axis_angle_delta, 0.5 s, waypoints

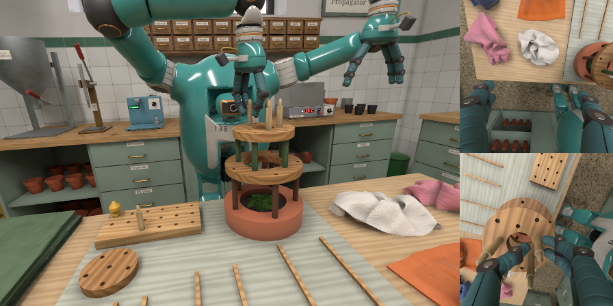R 376 -2 1099, -5 2 -100, -94 -35 4, 19, tips 0 -18 146, 12 17 147, -12 18 147. L 370 337 1157, 0 0 -100, 0 -100 0, 126, tips 0 75 145, 12 -74 147, -12 -74 147. Base. Camera 900 -151 1160, -94 17 -30, 19 98 -4

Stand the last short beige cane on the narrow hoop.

right position: 0.1 -0.8 2.4; gripper: 1.9; thumb: 0.0 -0.1 0.0; index: 0.0 0.1 0.0; middle: 0.0 -0.1 -0.1
left position: 0.0 0.0 0.0
base: 0.0 0.0 0.0
